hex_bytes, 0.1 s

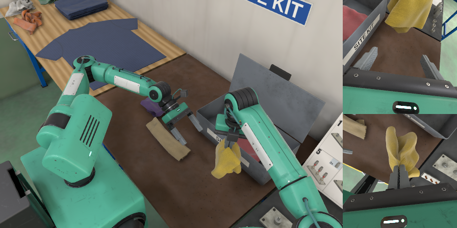R 175 759 597, -4 100 6, 98 5 -21, 2. L 61 854 721, 59 55 -59, -62 -16 -77, 98. Base. Camera 1012, -1 71 70, 100 2 0

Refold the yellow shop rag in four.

7F47FC7FA7FC802763FFF7FA7DC8007B787987F1AF800800800
